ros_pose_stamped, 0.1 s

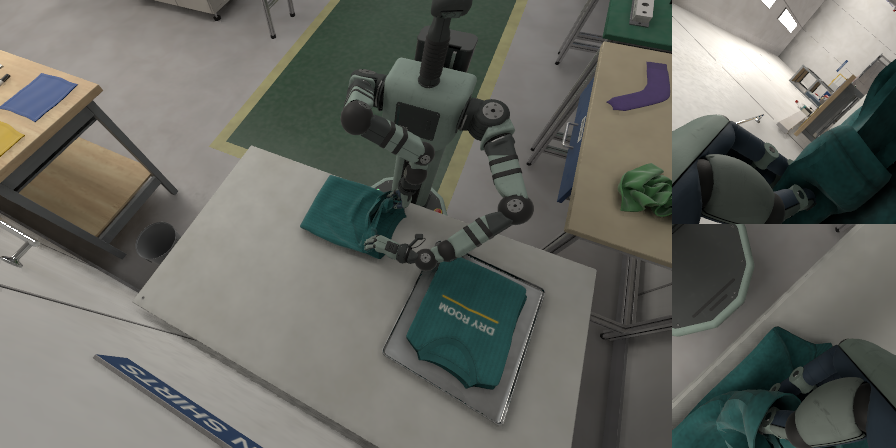R 314 5 855, 0 -75 -66, 11 66 -74, 0, tips 13 30 105, 18 43 106, 3 43 106, -11 39 103. L 513 5 854, 0 -71 -71, -11 70 -70, 1, tips 14 -29 104, 18 -43 106, 4 -42 107, -11 -39 103. Base. Camera 927 167 1859, -38 -27 -89, -44 89 -8
right_pose: {position: {x: 0.3145, y: 0.0051, z: 0.8550}, orientation: {x: 0.049, y: 0.911, z: -0.409, w: 0.022}}
right_gripper: {position: 0.0000}
right_thumb: {thumb_x: 0.0126, thumb_y: 0.0305, thumb_z: 0.1055}
right_index: {index_x: 0.0180, index_y: 0.0430, index_z: 0.1058}
right_middle: {middle_x: 0.0031, middle_y: 0.0427, middle_z: 0.1056}
right_ring: {ring_x: -0.0110, ring_y: 0.0392, ring_z: 0.1029}
left_pose: {position: {x: 0.5134, y: 0.0051, z: 0.8541}, orientation: {x: 0.050, y: -0.922, z: 0.383, w: 0.020}}
left_gripper: {position: 0.0006}
left_thumb: {thumb_x: 0.0140, thumb_y: -0.0292, thumb_z: 0.1044}
left_index: {index_x: 0.0178, index_y: -0.0428, index_z: 0.1057}
left_middle: {middle_x: 0.0035, middle_y: -0.0420, middle_z: 0.1066}
left_ring: {ring_x: -0.0110, ring_y: -0.0392, ring_z: 0.1028}
base: {forward: 0.0000, left: 0.0000, turn_left: 0.000}

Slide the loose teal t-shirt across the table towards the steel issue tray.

right_pose: {position: {x: 0.3132, y: 0.0138, z: 0.8525}, orientation: {x: 0.049, y: 0.911, z: -0.409, w: 0.022}}
right_thumb: {thumb_x: 0.0185, thumb_y: 0.0715, thumb_z: 0.0799}
right_index: {index_x: 0.0147, index_y: 0.0173, index_z: 0.0919}
right_middle: {middle_x: 0.0042, middle_y: 0.0309, middle_z: 0.0992}
right_ring: {ring_x: -0.0105, ring_y: 0.0384, ring_z: 0.1020}
left_pose: {position: {x: 0.5144, y: 0.0146, z: 0.8523}, orientation: {x: 0.051, y: -0.922, z: 0.383, w: 0.020}}
left_gripper: {position: 0.0000}
left_thumb: {thumb_x: 0.0181, thumb_y: -0.0667, thumb_z: 0.0825}
left_index: {index_x: 0.0149, index_y: -0.0180, index_z: 0.0915}
left_middle: {middle_x: 0.0047, middle_y: -0.0282, middle_z: 0.0979}
left_ring: {ring_x: -0.0108, ring_y: -0.0393, ring_z: 0.1024}
